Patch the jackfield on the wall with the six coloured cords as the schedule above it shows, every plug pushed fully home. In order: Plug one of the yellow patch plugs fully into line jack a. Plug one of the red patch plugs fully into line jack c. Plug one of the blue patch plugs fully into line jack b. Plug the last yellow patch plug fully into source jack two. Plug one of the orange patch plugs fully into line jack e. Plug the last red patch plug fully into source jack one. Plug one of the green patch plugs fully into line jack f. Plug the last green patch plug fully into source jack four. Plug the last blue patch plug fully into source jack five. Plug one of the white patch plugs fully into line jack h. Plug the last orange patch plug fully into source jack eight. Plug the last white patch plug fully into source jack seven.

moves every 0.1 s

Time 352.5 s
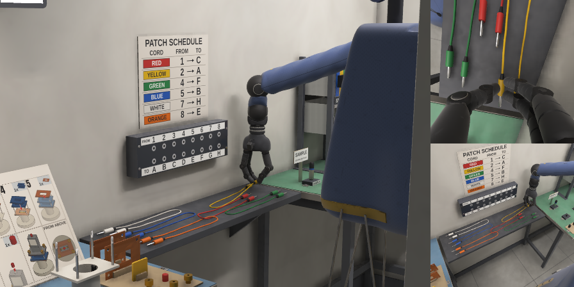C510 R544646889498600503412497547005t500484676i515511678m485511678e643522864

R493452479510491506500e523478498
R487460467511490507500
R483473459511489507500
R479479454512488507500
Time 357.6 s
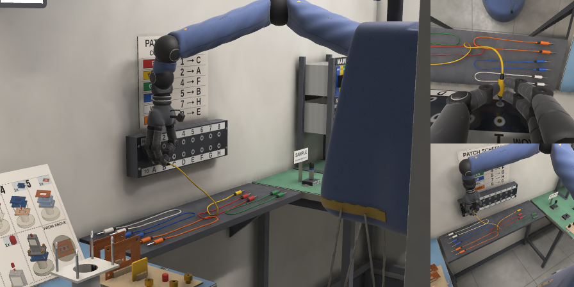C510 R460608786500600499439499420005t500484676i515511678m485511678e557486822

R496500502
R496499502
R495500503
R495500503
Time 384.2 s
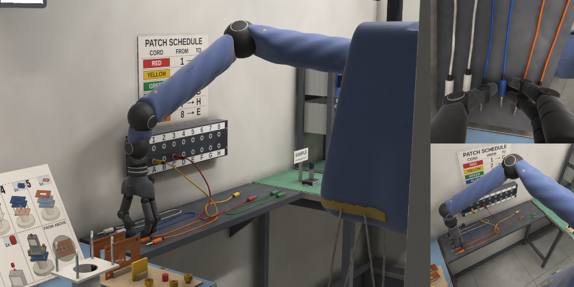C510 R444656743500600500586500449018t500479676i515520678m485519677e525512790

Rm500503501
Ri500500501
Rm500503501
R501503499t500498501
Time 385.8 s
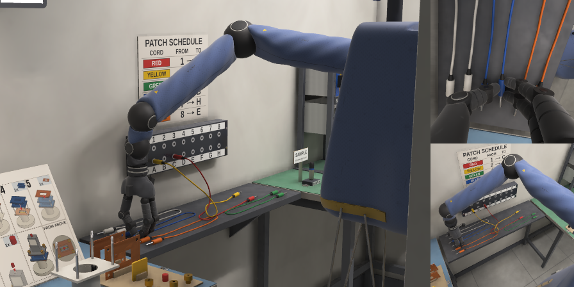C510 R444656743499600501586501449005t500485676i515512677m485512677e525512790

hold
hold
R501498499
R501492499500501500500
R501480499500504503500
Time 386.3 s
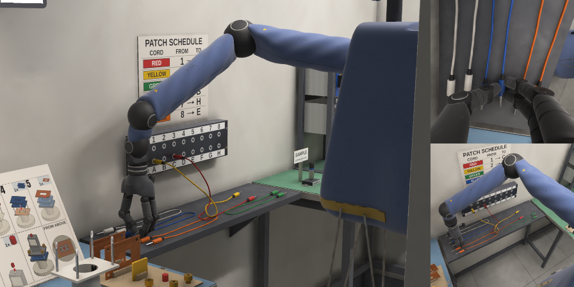C510 R444654743499600500585501448005t500485676i515512678m485512677e525511790

R502470499500507507500
R503466499500510511500
R505468501500512514500
R506468503500513514500e522483526
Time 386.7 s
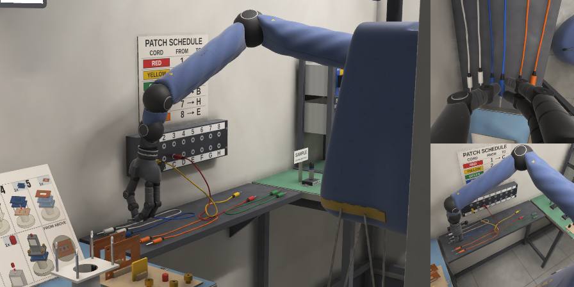C510 R445640744482598502575515435005t500485676i515512678m485512677e533504800

R508470505499513513500e522483524
R509471506499513513500e523488526
R511472508498514513500e524491527
R513473510497515512500e524492525
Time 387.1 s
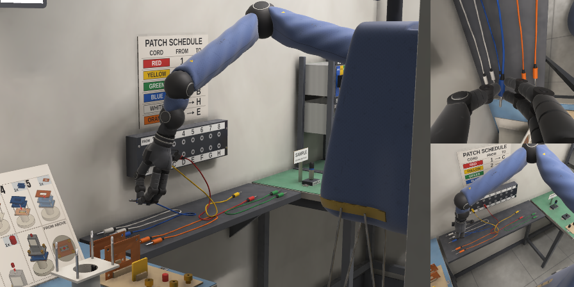C510 R449628747464593505556526421005t500485676i515512678m485512677e543497811

R514474512496515511500e524491523
R514474512496516509500e523493522
R513475511495517507500e520493518
R513475512494517505500
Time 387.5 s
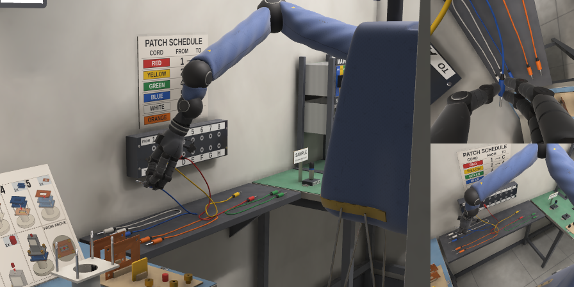C510 R455617753454588509531526409005t500485676i515512678m485512677e552492819

R513475512493517503500
R514475514493518502500
R515477515493518501500
R515479516493517500500e520492513
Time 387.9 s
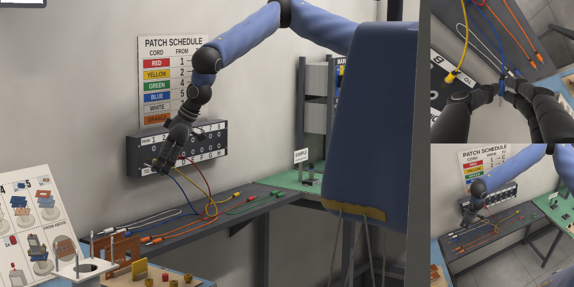C510 R461607760454588511506516401005t500485676i515512678m485512677e561488826

R515481518493517500500e520493513
R515482520492517498500t500529484i500476488m500477488e521493513
R515484521492517495500
R515487522492516493500
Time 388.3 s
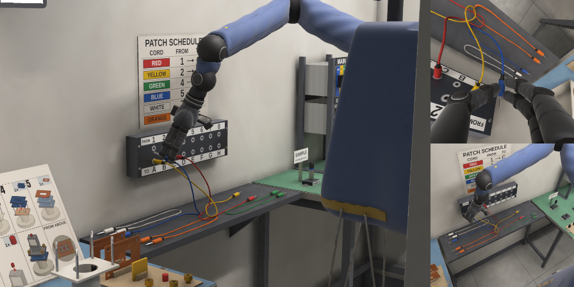C510 R468601769460591512481504402005t500485676i515512677m485512677e570484831

R515489523492515492500
R515492524493515490500
R514494525493514489500
R513497525493514488500e507502505
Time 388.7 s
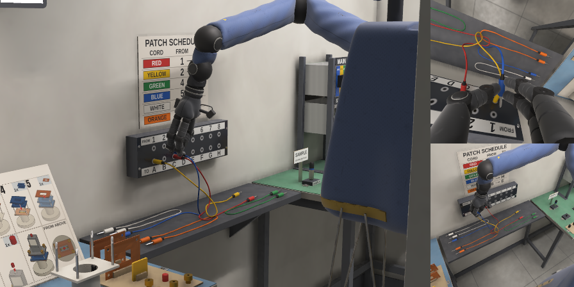C510 R474598780476597508460497408005t500485676i515512677m485512677e576485835

R511501526494514488500e502502502
R503508524494513487500
R495516521494513487500e482508492
R489519515496510489500e476501484
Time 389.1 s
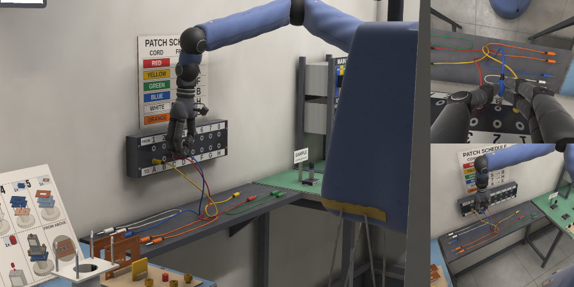C510 R475603790495600501443498418005t500485676i515512677m485512677e574486835

R487516509498507493500e477500484
R491510505499504496500e485506492
R496505503
R499502502
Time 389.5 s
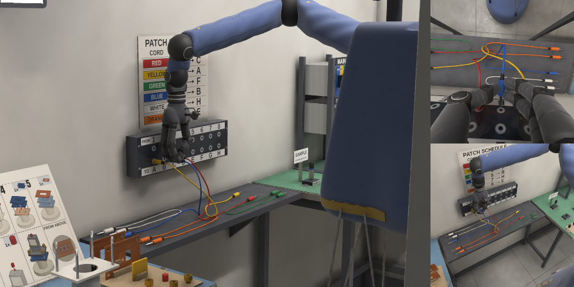C510 R472608793500600499439500421005t500485676i515512677m485512677e568487831

hold
hold
hold
hold
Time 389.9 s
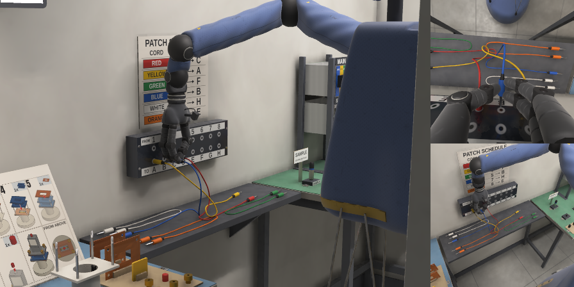C510 R472608793500600500439500421005t500485676i515512677m485512677e568487831

R500499498
hold
Rt500528485
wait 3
R498498499
R496498500
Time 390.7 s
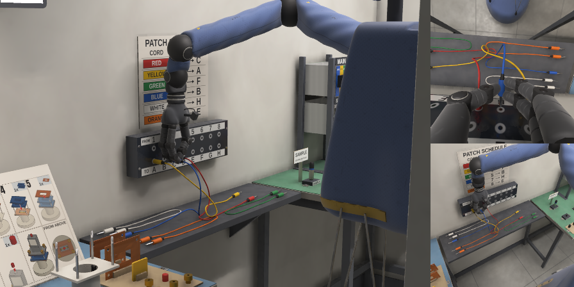C510 R471608793500600500439500421005t500485676i515512677m485512677e568487830

R495498500
R496499501
R496499502
R497499502
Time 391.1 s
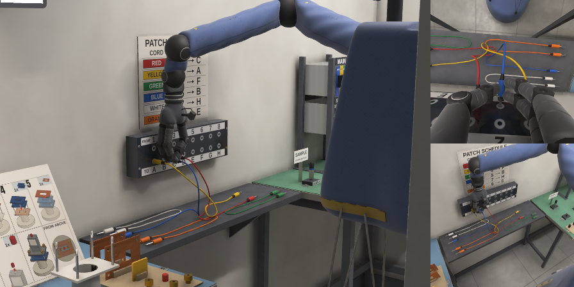C510 R469608795500600500439500421005t500485676i515512677m485512677e566488830

R497498501
R496499501
R496499502
R496499502
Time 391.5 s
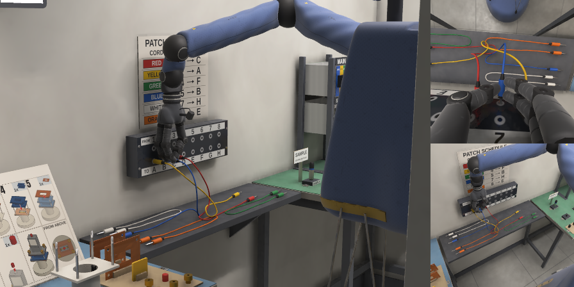C510 R468608796500600500439500421005t500485676i515512677m485512677e566488829

R496498502
R495499503
R494499503
R496499502
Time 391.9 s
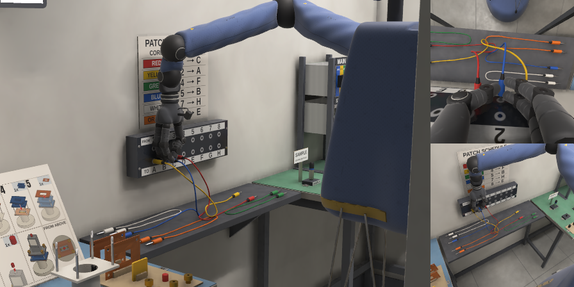C510 R466608797500600500439500421005t500485676i515512677m485512677e565488829

hold
R498498501
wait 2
R499499500t500515494i500487495m500488495
R500499499t500500501i500499500m500499500
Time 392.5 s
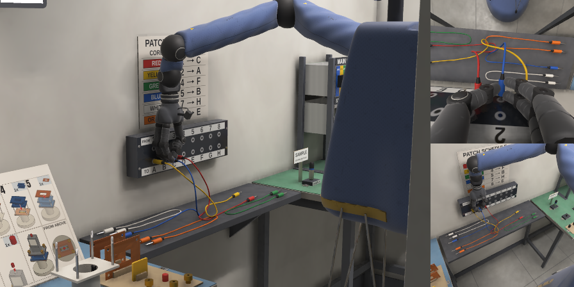C510 R466608797500600500439500421005t500485676i515512678m485512677e565488829

R501499498t500499500i500501500m500501500
R502498497t500498500i500503500m500502500
R503499497t500497499i500503499m500503499
R503499496t500496499i500504499m500504499
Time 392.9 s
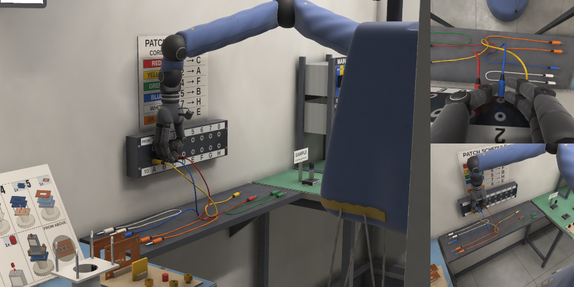C510 R467608796500600500439500421011t500482676i515515678m485515677e565488829

R504500495i500503500
R506501494t500499500i500503500m500503500
R506501494t500499500i500503500m500503501
R505500495501501500500t500499501
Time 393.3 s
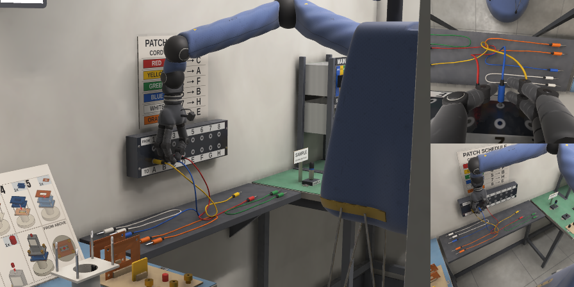C510 R469609795500600500439500421017t500479676i515519677m485518677e566489830

Ri500501501m500502501
Ri500501501
hold
hold
Rt500505500i500495500m500496500
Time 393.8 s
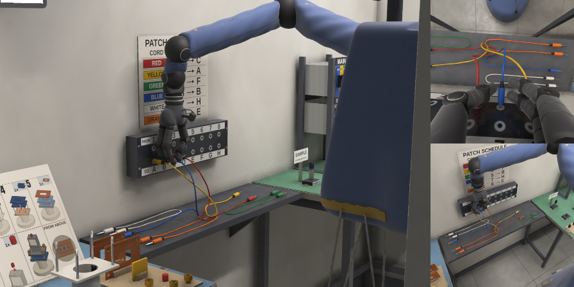C510 R469609794500600501438500421020t500478677i515521678m485520678e566489830

hold
Rt500505500i500494500m500496500
Rt500505500i500494500m500496500
Rt500499500i500494500m500496500
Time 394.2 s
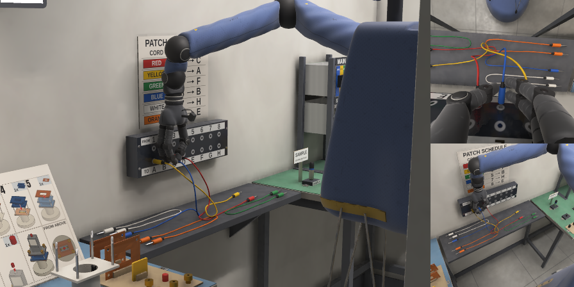C510 R470609794500600501438500421010t500483677i515514678m485516678e566489830

Rt500499500i500494500m500501500
Rt500503499i500499499m500499499
Rt500516494i500492496m500491496
Rt500526488i500483491m500481492
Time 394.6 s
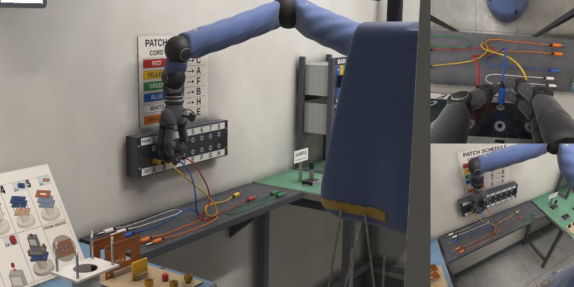C510 R470609794500600501438500421007t500484677i515512678m485515677e566489830

Rt500533482i500475487m500475489
R499499499
R496499501i500476488e496500497
R493499504t500530483
R491499506
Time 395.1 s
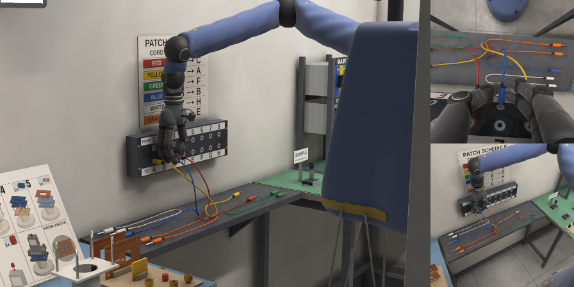C510 R469609795500600500438501421005t500485676i515512678m485514677e565488829

R490499507
R489499508
R492499504
hold
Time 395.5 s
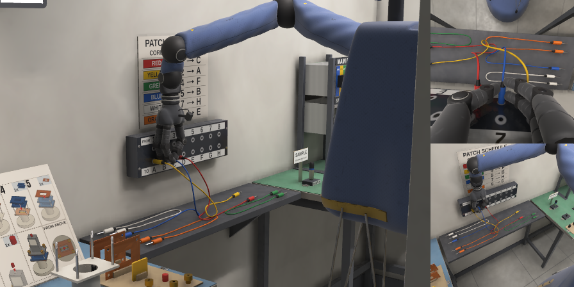C510 R467609796501600500438501421005t500485676i515511678m485515677e564489828

hold
R495499502t500527485i500479489m500479490
R496499501t500514493i500491495m500490496
R497499500t500498499i500504499m500502500
R498499499t500493501i500509501m500506501
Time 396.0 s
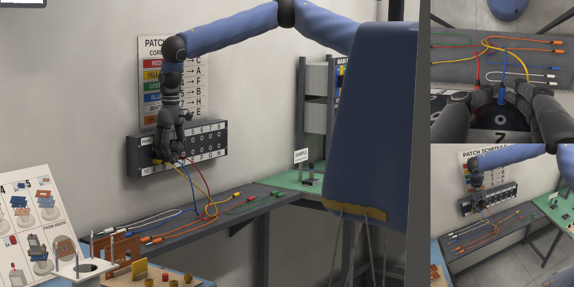C510 R467609796500600500438501421007t500484676i515512677m485515677e564489828

R500499499t500492501i500510501m500507501
R503498496t500493501
R506492494t500497500i500503500m500502500
R510486493t500501500
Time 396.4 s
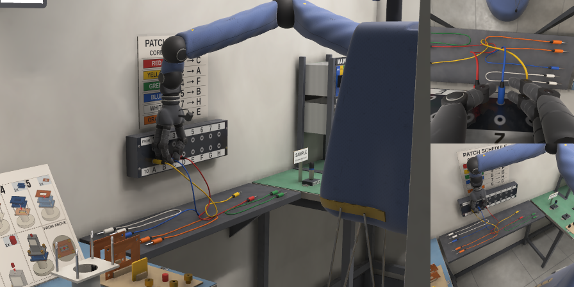C510 R467608796500600501438500421023t500476677i515522678m485522678e565488829

R520480493502502504500
R529476496503505507500t500501500e536486519
R536480506504508511500e548489526
R538488516505510513500e554496530
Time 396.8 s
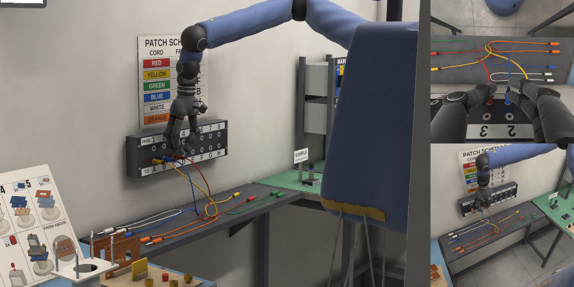C510 R478600796490599505433497426021t500478677i515521678m485521678e580482836

R537496524505511513500e555505531
R534500527504512513500e554508528
R533504528503513513500
R532504527503513512500
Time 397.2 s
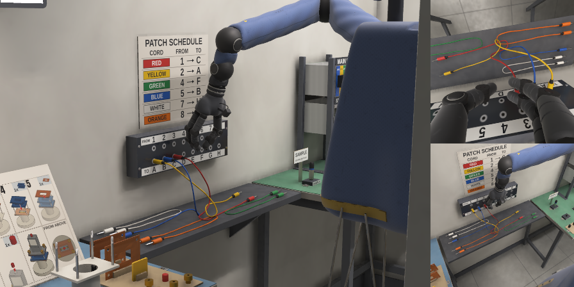C510 R493600807472595515423487438021t500477677i515521678m485521678e603484848

R533506528502514511500
R531508528501515510500e548518519
R530511529499516509500e545517515
R529512529498516507500
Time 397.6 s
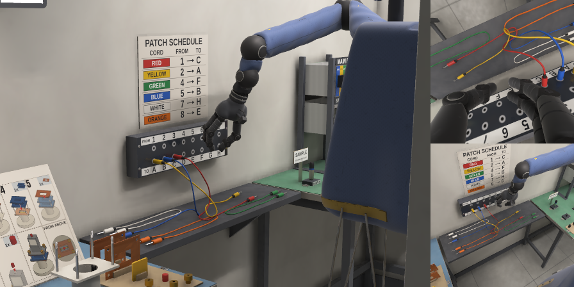C510 R506604820462589523414474456021t500477677i515521678m485521678e623491856

R528513530497517505500
R527515529496518503500
R525517529496518503500e529517507
R524518529496518503500e528516506
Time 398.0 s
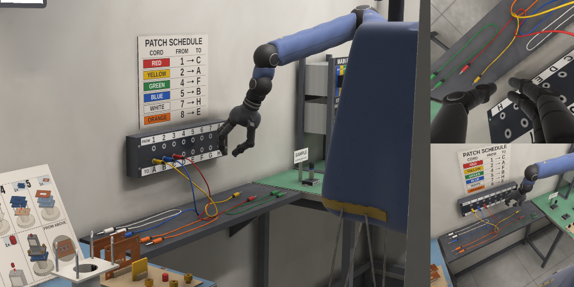C510 R518611834463589528408467481021t500477677i515521678m485521678e638499860

R523519529495518503500e529519506
R523521529495517502500e525521505
R521523528495517502500e525521505
R520523529494517503500e524521503
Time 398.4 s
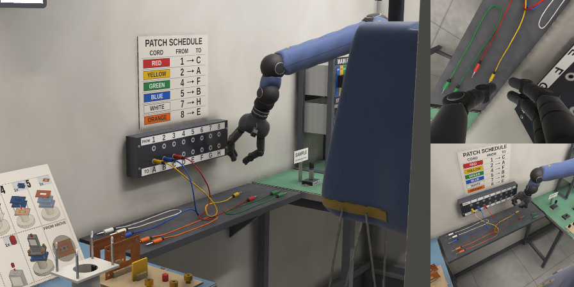C510 R528620847467589530408463508021t500477677i515521678m485521678e648506862

R520524528494517504500e528522503
R519523527494516505500e530522502
R515523524494516507500
R509523520495515508500
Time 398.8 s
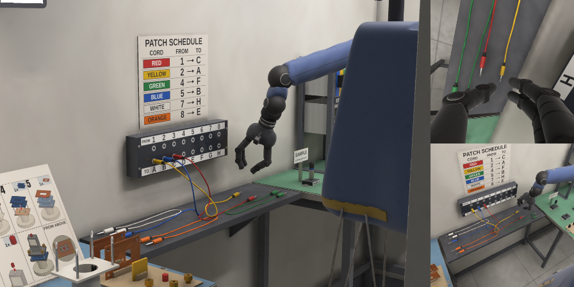C510 R535631859468590529416459535021t500477677i515521678m485521678e660515863

R503517512496511508500
R499510505497508507500
R498504500
hold
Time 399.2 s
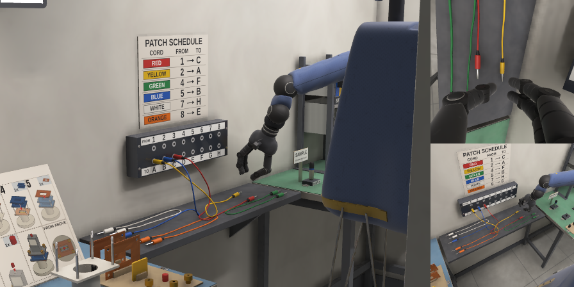C510 R536637863463588529425453547021t500477677i515521678m485521678e664521863

hold
hold
R501498499
hold
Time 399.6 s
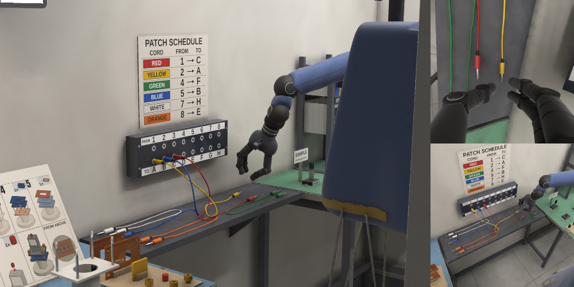C510 R536637863463588529425453547021t500477677i515521678m485521678e665521863

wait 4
R500498498
hold
hold
hold
R490508499497499496500
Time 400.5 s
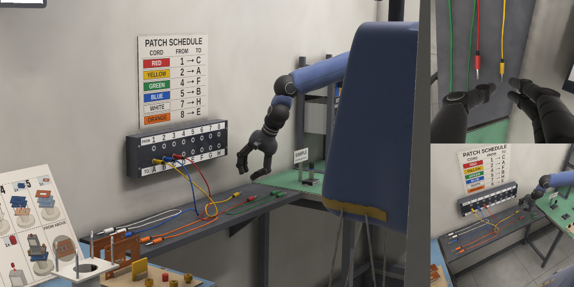C510 R536637863463588529425453547021t500477677i515521678m485521678e665521863

R481518500494499491500e456497504
R476524501492498488500e445497503
R477524501491498488500e447501501
R484522500491498488500e453503499
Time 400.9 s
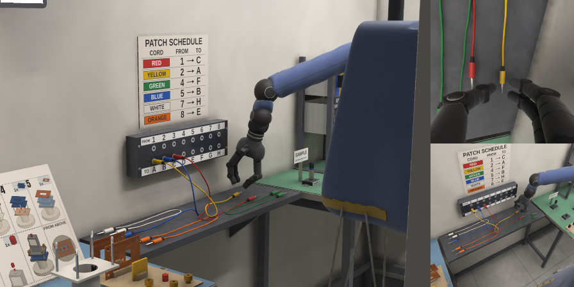C510 R527647864477596518418471549021t500477677i515521678m485521678e644520864

R489516500493498489500
R494511500496499493500
R496507499498499497500
R499505499499500499500
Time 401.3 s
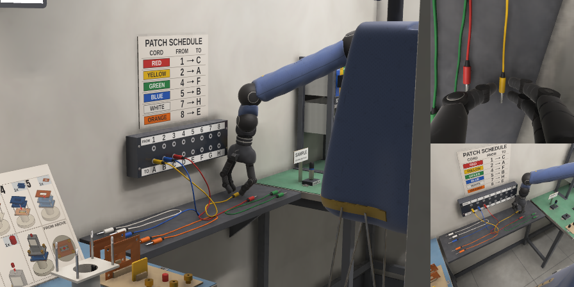C510 R524654864487599510414484549021t500477677i515521678m485521678e632521863

R499504499500500499500
R502502496498500497500
R505501494495500494500
R506502493494500492500
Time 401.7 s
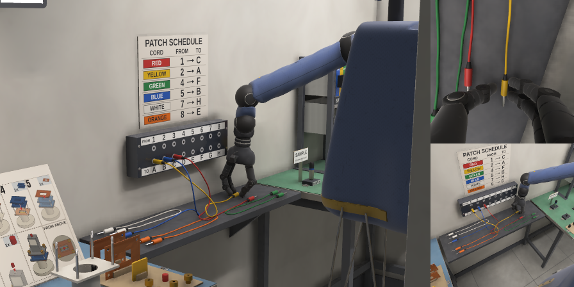C510 R525655863492599506414490549020t500479676i515521678m485521678e628521863

R506503494494500492500
R505503495496500494500i500499500
Rt500497501
Rt500497501m500499500
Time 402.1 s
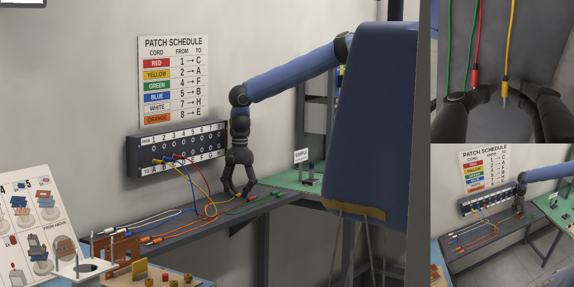C510 R526656861500600500413500550021t500479676i515522678m485522678e623521862

Rt500497501m500498500
Rt500502501i500495500m500495500
Rt500504500
Ri500495500m500495500
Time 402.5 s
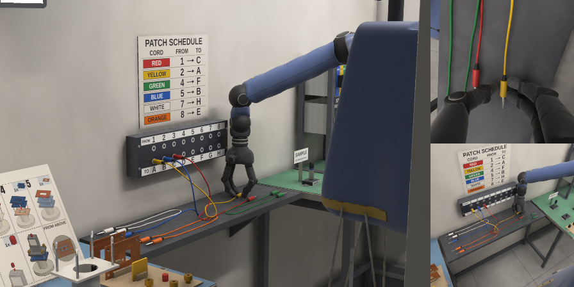C510 R527656861500600500413500550016t500480677i515518678m485519678e623521862

Rt500505500i500495500m500495500
Rt500505500i500495500m500495500
Rt500505500i500494500m500495500
Rt500505500i500494500m500494500
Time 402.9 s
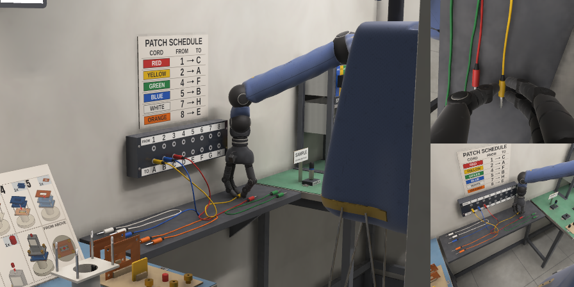C510 R527656861500600500413500550009t500483677i515515679m485515679e623521862

Rt500506498i500495498m500496498
Rt500518492i500486494m500487494
Rt500528484i500478489m500479489
Rt500531482i500476488m500477488
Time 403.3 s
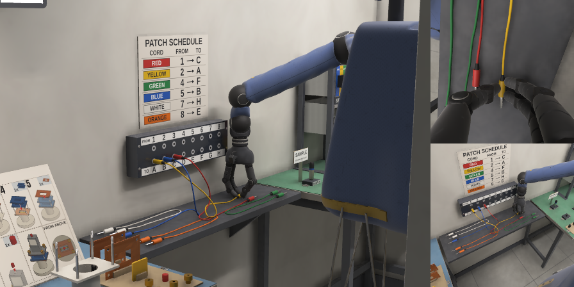C510 R527656861500600500413500550005t500486676i515513678m485513678e623521862

Ri500476488m500476489
hold
hold
R503496498e502496500
R507488495501500501500
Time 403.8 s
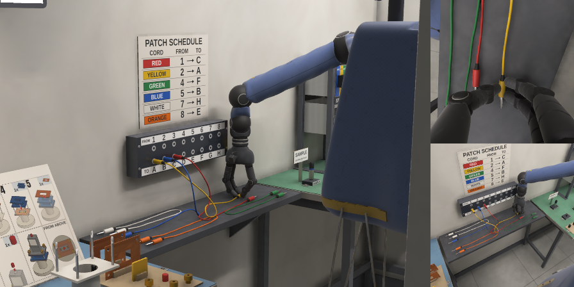C510 R527656861500600500413500550005t500486676i515513678m485513678e623521862

R511474490504497503500
R516463486506493505500
R514458481509490507500
R508460477511489509500e532483500
